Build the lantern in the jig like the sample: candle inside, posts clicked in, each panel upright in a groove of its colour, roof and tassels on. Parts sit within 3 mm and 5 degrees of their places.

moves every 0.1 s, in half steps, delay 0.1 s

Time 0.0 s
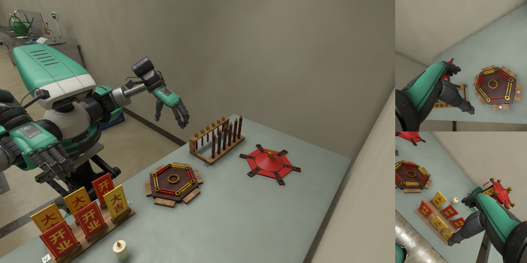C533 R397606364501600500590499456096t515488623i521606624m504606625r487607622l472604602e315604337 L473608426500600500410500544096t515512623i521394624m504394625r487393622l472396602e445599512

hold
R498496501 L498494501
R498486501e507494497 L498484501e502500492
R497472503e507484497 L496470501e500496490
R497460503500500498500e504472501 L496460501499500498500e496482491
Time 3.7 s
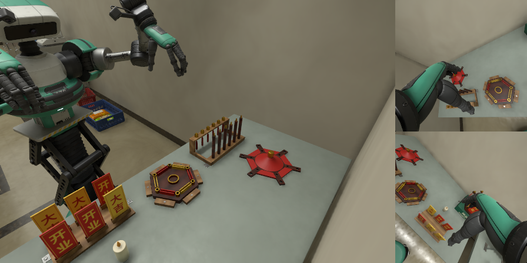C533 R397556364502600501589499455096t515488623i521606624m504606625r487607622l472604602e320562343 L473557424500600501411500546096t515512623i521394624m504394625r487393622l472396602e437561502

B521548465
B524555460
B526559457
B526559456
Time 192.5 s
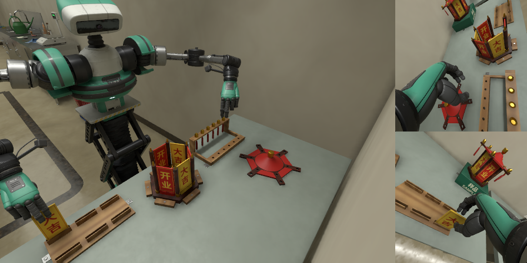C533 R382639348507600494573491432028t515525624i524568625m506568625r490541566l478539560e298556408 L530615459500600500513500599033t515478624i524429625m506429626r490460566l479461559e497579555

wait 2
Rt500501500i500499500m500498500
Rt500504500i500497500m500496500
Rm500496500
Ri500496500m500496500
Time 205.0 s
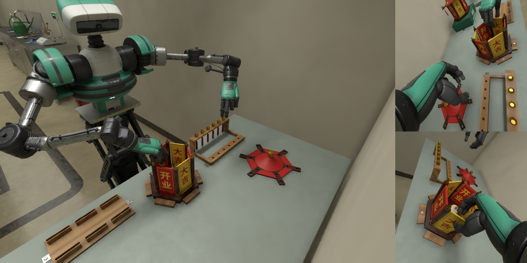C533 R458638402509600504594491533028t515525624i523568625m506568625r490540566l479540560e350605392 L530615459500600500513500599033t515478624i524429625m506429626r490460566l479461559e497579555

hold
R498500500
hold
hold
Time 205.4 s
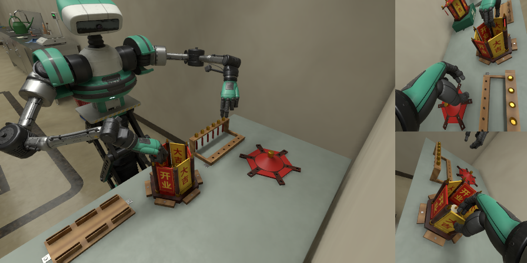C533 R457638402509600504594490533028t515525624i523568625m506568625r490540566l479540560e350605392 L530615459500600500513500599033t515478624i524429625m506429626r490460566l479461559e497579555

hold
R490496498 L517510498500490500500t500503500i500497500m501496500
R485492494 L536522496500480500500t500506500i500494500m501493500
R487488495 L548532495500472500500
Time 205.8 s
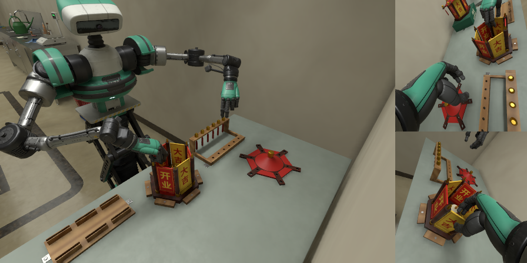C533 R457638402509600504594490533028t515525624i523568625m506568625r490540566l479540560e349605392 L531616459500600500511500599034t515478624i524428625m506429626r490460566l479461559e497579555

R494484499 L555536494500464498500
R500470500 L557536495500460498500
R500456500 L555532494498460500500
R497450495 L551530493498460500500
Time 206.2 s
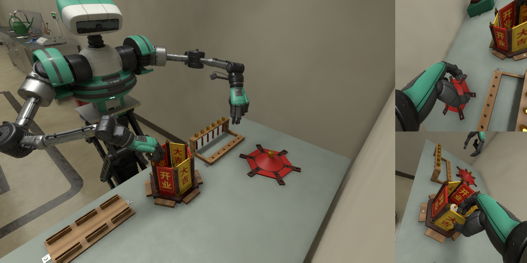C533 R455635401509600504594490533028t515525624i523568625m506568625r490540566l479540560e348603391 L542623457500600501487499599045t515483624i524423625m507422626r490460566l479461559e498581552

R493452488 L548530495500458498500
R485456470500502502500 L546530494500458498500
R473462447 L545530494500458498500e502502482
R464466424499504504500 L546532494500460498500e504500476
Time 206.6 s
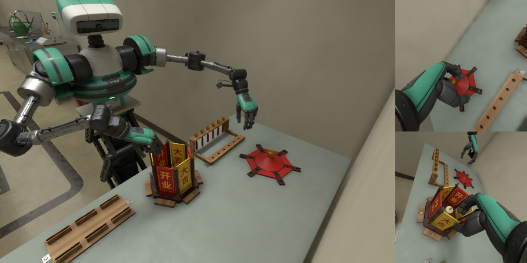C533 R454625398508600503594491532028t515525624i523568625m506568625r490540566l479540560e348600389 L552630456500600500459500591046t515483624i524423625m507422626r490460566l479461559e498582549

R455472411499506506500 L546530494500460498500
R452478405499508506500 L546532494500458500500
R452484405499508504500 L549534493498458500500
R453486403499506506500e481474493 L553538494499460498500
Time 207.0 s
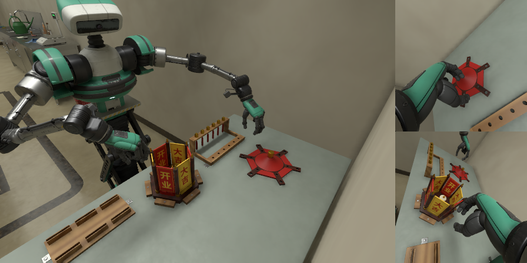C533 R445619381505600502596494529028t515525624i523568625m506568625r490540566l479540560e343595388 L562636455500600501434499575046t515483624i524423625m507422626r490460566l479461559e499583543

R453488403499506506500 L553542494500462498500
R452490405497506505500 L544542496502468499500
R454492409497506503500 L532536495500476498500
R462494423499504504500 L517522498
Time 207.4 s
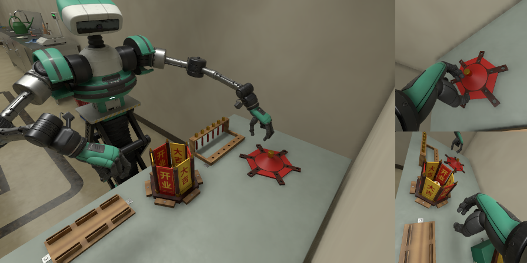C533 R434616361502600501597498524028t515525624i523568625m506568625r490540566l479540560e340591387 L572645454500600500416500555046t515483624i524423625m507422626r490460566l479461559e498586532

R472496444 L504508501500496500500
R486498472i501500500
R494498490
hold
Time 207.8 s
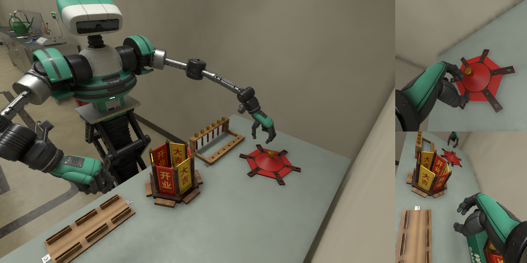C533 R428615348500600501598499522028t515525624i523568625m506568625r490540566l479540560e341589386 L574648453500600500413500550046t515483624i524423625m507422626r490460566l479461559e498587529

R500500500 L500498500
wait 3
R502500500
hold
hold
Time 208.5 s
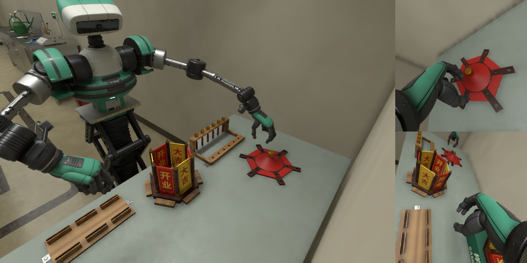C533 R428615348500600500598500522028t515525624i524568625m506568625r490540566l479540560e341589386 L575648453500600500413500550046t515483624i524423625m507422626r490460566l479461559e498587529

hold
B502500500
B509499501
B518498502
B526497502
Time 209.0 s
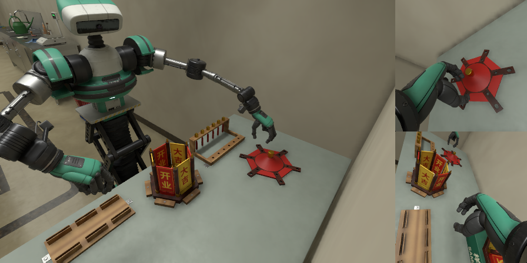C533 R429615348500600500598500522028t515525624i524568625m506568625r490540566l479540560e342589385 L575647453500600500413500550046t515483624i524423625m507422626r490460566l479461559e498587528

B529497502
B527498501
B520498501
B510499501
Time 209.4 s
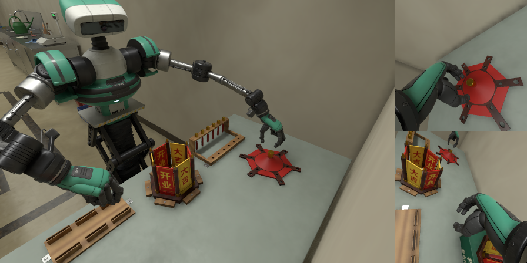C533 R438616338500600501597500523028t515525624i524568625m506568625r490540566l479540560e350589376 L584648445500600501413500549046t515483624i524423625m507422626r490460566l479461559e506587520

L494492509
hold
hold
hold
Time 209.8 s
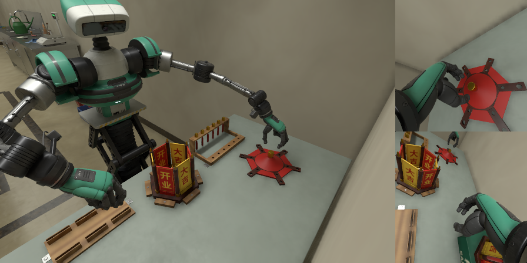C533 R439615337500600500597500523028t515525624i524568625m506568625r490540566l479540560e352589375 L585647444500600500413500549046t515483624i524423625m507422626r490460566l479461559e507587518

hold
hold
hold
hold
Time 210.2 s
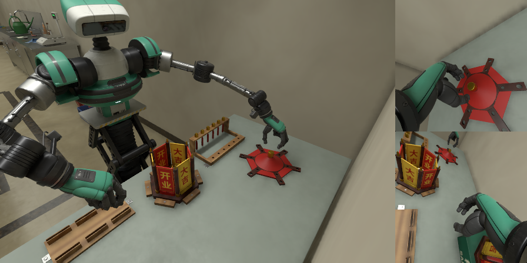C533 R440616337500600501597500523028t515525624i524568625m506568625r490540566l479540560e352589375 L585648444500600500413500549046t515483624i524423625m507422626r490460566l479461559e507587519

hold
hold
R521502515500506500500 L496486499500506500500t500497500i500503500m500503500
R541506534500516500500 L489470502500514500500t500494499i500502500m500503499
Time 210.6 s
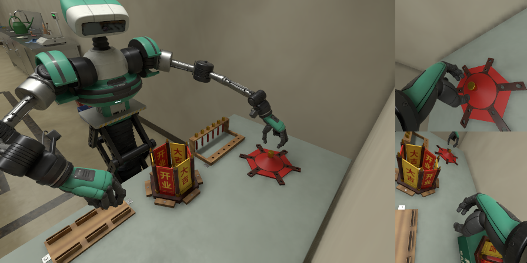C533 R439615337500600500597500523028t515525624i524568625m506568625r490540566l479540560e352589375 L585648444500600500413500549046t515483624i524423625m507422626r490460566l479461559e507587519

R561508555499526498500 L477458503500522500500t500498500m500503500
R573508566499534498500 L464454504500530500500t500495499i500502500m500503499
R578508570499538498500 L456456504500536500500t500501500i500501500m500501500
R575508565499540498500 L454460504500538500500
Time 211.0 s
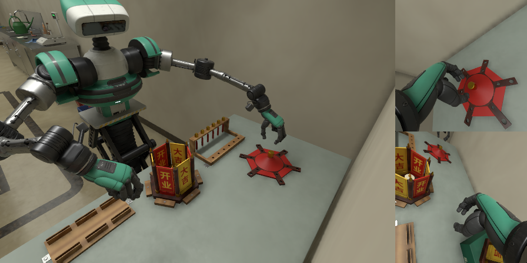C533 R451617347501600500600499506028t515525624i524568625m506568625r490540566l479540560e354592375 L580640444501600501421500562039t515480624i524425625m507426625r490460566l479461559e508585525

R572508562499542496500 L454466502500538502500
R568508559499542496500 L456468502500538502500
R566508559499542498500 L456470502500538502500
R568506559499542498500 L456472502500536502500
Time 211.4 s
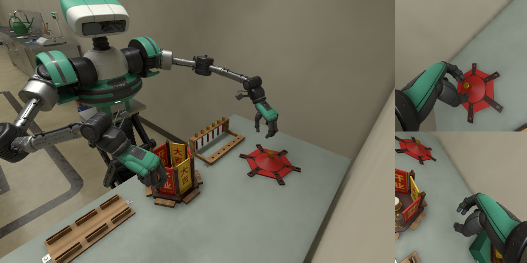C533 R467619360504600498597496478028t515525624i524568625m506568625r490540566l479540560e362595376 L571633445501600500441500580039t515480624i524426625m507426625r490460566l479461559e508583533

R570506562499540496500 L456472504500536502500
R572508562497540495500 L456472504500538500500
R577510565497540497500 L456472504500538500500
R579510568499538498500 L454474502500538502500e499488512
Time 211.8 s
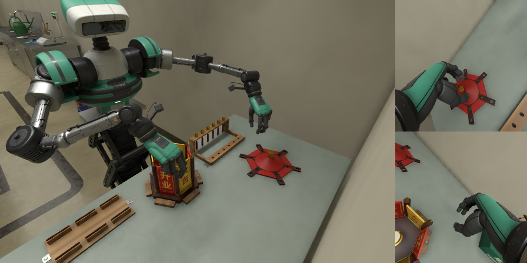C533 R481621372506600496587493451028t515525624i524568625m506568625r490540566l479540560e377598379 L562627445501600500464500593039t515480624i524426625m507426625r490460566l479461559e508582538

R568508561499530498500 L454474504500536502500
R551504547499522498500 L452472503500536500500
R527504527498512500500 L446472504502536500500
R508500508 L444470503501536502500
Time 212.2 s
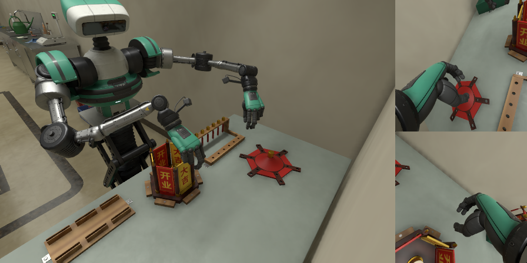C533 R496623384506600494574492433028t515525624i524568625m506568625r490540566l479540560e395600386 L552621446501600500490500600039t515480624i524426625m507426625r490460566l479461559e508581541

L448472502500530502500
L456478502500522500500
L475488502
hold
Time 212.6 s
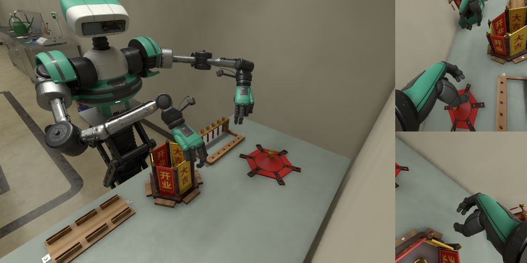C533 R497623385506600494572491431028t515525624i524568625m506568625r490540566l479540560e397599387 L542616447501600500512500599039t515480624i524426625m507426625r490460566l479461559e507580543

L500500500500500502500
hold
hold
hold
